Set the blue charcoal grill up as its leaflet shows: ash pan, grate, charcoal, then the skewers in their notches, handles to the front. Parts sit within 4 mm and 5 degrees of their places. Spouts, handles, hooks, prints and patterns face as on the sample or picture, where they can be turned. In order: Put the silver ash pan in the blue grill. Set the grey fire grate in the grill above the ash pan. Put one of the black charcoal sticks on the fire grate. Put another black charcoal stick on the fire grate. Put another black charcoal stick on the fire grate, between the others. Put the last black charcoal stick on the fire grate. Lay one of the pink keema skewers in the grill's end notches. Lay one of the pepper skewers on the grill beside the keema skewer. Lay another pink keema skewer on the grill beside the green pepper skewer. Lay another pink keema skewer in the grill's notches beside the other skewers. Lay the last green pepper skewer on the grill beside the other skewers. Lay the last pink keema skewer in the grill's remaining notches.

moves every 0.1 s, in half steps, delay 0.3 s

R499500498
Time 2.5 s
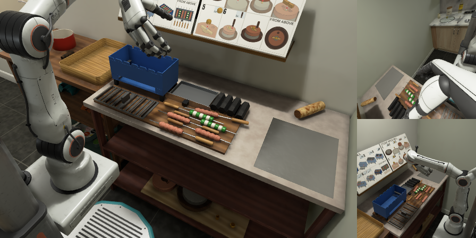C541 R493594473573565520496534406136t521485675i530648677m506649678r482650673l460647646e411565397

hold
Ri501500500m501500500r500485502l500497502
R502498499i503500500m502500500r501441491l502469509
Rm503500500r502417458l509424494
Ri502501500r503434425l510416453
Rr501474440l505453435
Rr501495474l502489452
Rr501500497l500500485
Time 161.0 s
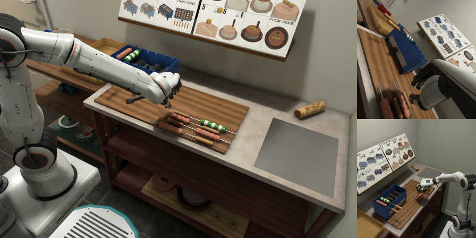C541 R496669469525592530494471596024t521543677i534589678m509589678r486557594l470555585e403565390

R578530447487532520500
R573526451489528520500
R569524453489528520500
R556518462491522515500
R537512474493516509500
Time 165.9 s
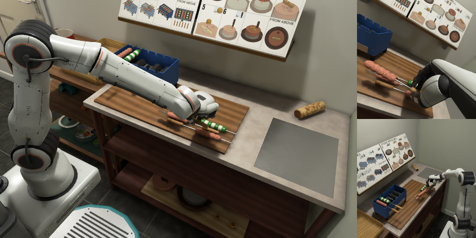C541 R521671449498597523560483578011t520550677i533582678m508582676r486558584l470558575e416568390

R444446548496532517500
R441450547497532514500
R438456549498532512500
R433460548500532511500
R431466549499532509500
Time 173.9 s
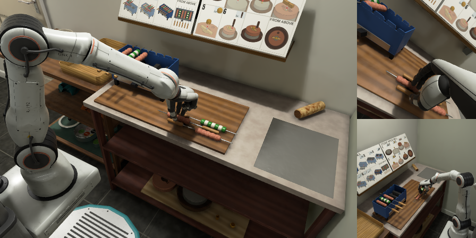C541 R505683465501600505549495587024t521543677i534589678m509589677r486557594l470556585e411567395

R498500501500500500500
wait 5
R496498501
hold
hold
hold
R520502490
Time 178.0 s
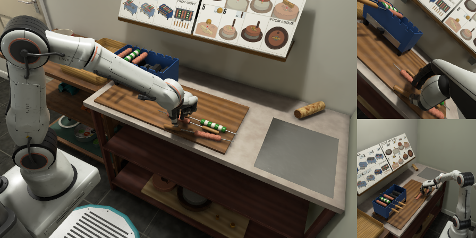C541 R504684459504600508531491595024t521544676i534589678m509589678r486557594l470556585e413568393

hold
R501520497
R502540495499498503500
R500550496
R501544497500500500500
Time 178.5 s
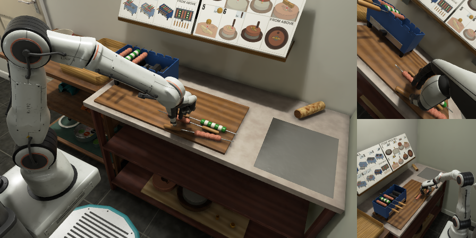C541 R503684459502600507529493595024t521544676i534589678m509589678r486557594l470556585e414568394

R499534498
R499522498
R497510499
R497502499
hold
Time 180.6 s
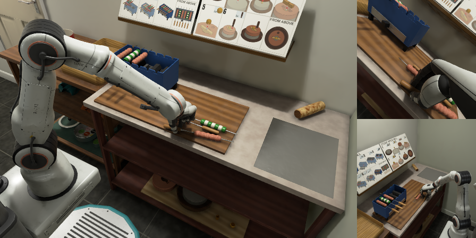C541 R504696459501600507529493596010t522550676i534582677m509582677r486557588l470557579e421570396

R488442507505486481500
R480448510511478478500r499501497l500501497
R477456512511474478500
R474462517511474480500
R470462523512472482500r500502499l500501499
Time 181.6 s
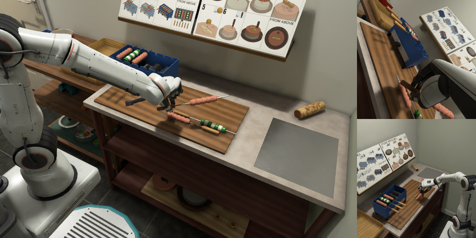C541 R495670467529592525490477597010t521550676i534582677m509583678r486560580l469560572e400565389

R437458558499464496500
R435462559497464497500
R434464561497464497500
R432466562496462500500
R437470558493464503500
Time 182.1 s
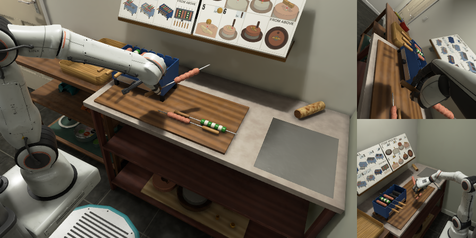C541 R479658481526591533458479589010t522550676i534582677m509582678r485561580l469560572e396565389

R444474555489468504500
R450480553485470506500
R455484548482470509500
R460486546480470510500
R465488542480474510500
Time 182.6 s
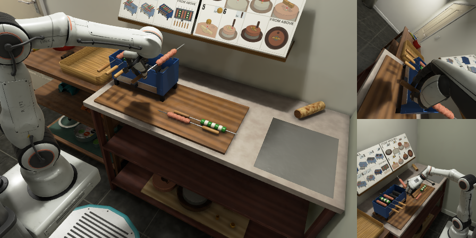C541 R462650497515593532432486572010t522550676i534582677m509582678r485561580l469560572e400565393

R467490537480476510500
R472492531484480509500
R479494523487484505500
R484496515491490504500
R492496507496494501500
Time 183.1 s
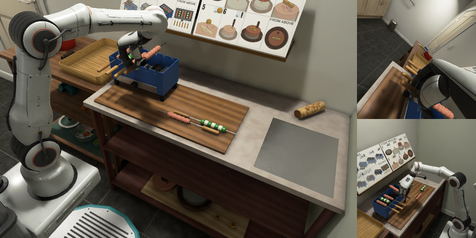C541 R451647508501599516416492554010t522550676i534582677m509582678r485561580l469560572e412570407

hold
R499496498503500501500m498484492
hold
hold
R499516498500500500500
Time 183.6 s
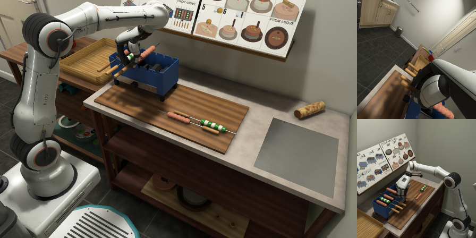C541 R448647511497599510413493548010t522550676i534582677m509582678r485561580l469560572e416573415

R499534498498500501500
R499542498
R499536498498498501500
R499526498
R499518498502500499500
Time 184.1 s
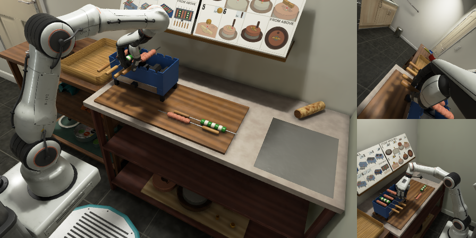C541 R448652511496600509413492549010t521550676i534582677m508582678r485561580l469560572e417573416

R499510496
hold
hold
hold
hold
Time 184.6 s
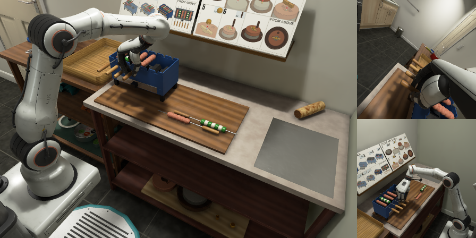C541 R448658511496600508413492548010t521550676i534582677m508582678r485561580l469560572e418574417

hold
R501496497
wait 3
R499498498500500500500t502516495i498493498m500492496
Rt501500500i500499500m500499500
Rt500499500i500501500m500501500
Rt500499500i500501500m500501500
Rt500499500i500502500m500502500
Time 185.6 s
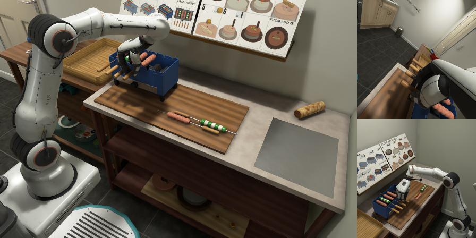C541 R448658511496600508413492548011t521550676i534582677m508582678r485561580l469560572e418574417

Rt500498500i500503500m500503500
Rt500497499i500504499m500503499
Rt500498500i500503500m500503500r500499502l500499502
Rr500500505l501497507
Ri500501501r500498505l501498505
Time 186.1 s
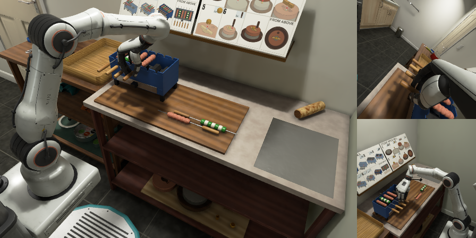C541 R448658511496600508413492548017t521546677i534585678m508586678r485561580l469560572e418574417

R499496498t500499500m501501500r501496506l501498507
R499490498i500501500r500497506l501499506
R499480498r500498505l501499505
R499472496r500500503
R500466496502502499500r500500503l501500501
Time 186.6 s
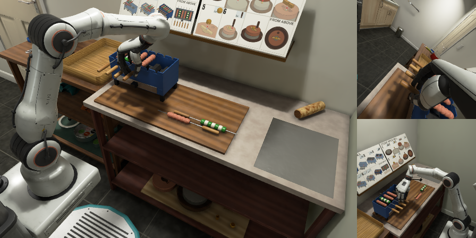C541 R448658511496600508413492548023t521544676i534588678m509589678r486558586l469557579e418574417

R502458495507506497500
R503462492514514497500l500500501
R504476490519520494500
R509490485523524493500
R513496484525526492500
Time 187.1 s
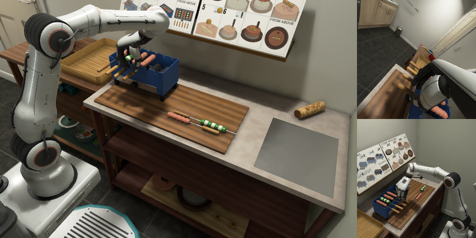C541 R449650511497599511413492549024t521544676i534589678m509589678r486557593l470556584e416573414

R518500480526526494500
R525506477524528495500
R534512473520532496500
R543516472514532498500
R553522470512534502500
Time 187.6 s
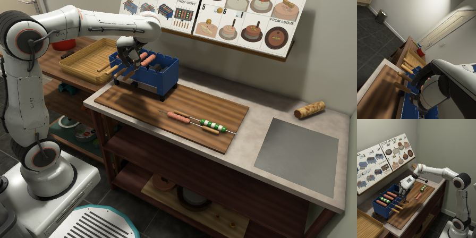C541 R452647509507595530426485565024t521544676i534589678m509589678r486557593l469556585e405567400

R558526468507536506500
R562528466505536507500
R566532467504536505500
R569536468502536506500
R571538467503536507500
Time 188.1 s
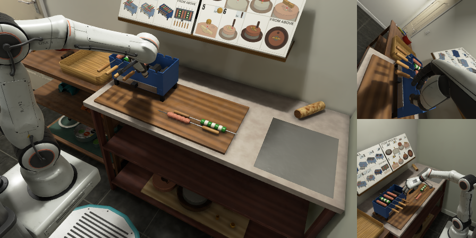C541 R465652502517591538450475583024t521544676i534589678m509589678r486557593l469556585e399565392

R571540467503536507500
R569542472499536509500
R568542475496534510500
R565538478492532512500
R562536482489532515500
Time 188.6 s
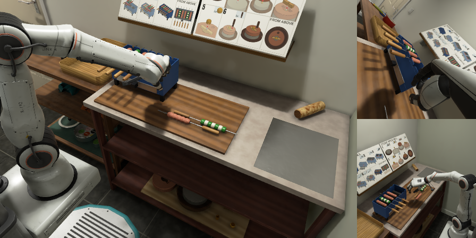C541 R484662493522591535482469593024t521544676i534589678m509589678r486557593l469556585e402566393

R557534486487530516500
R553534487487530516500
R552534490487530516500
R550532491486528514500
R545530493488526513500
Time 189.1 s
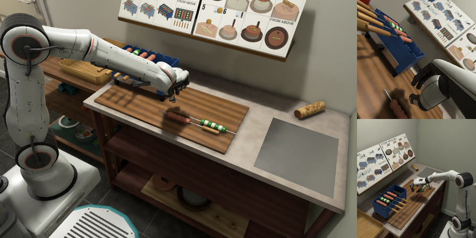C541 R501673486516596521515476596024t521544676i534589678m509589678r486557593l469556585e412568397

R535524495492522512500
R526518496495516509500
R514508498495508504500
hold
hold
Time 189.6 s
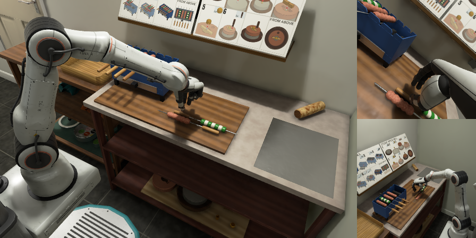C541 R513682483504600508541491591024t521544676i534589678m509589678r486557593l469556585e422571402

R497498499
hold
hold
hold
hold
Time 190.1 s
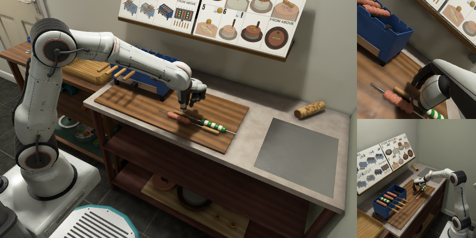C541 R515684482502600506544494589024t521544676i534589678m509589678r486557593l469556585e424572403

hold
R497500499
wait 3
R518500491500502500500
R536504481
R548514474502502499500
R548522474
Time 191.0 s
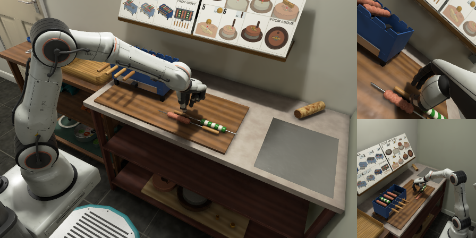C541 R515684482502600506544494589024t521544676i534589678m509589678r486557593l469556585e424572403

R533528480
R513528490
R501526497
R498524501
R499520503
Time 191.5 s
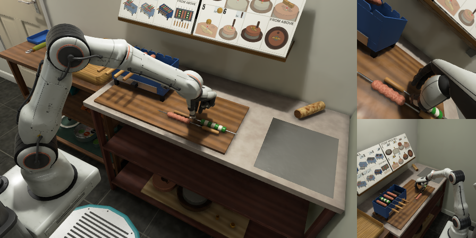C541 R526690477502600507546493589024t521544676i534589678m509589678r486557593l469556585e431576404

R500516506
R504508511
R507500517
R508496520
R507492519
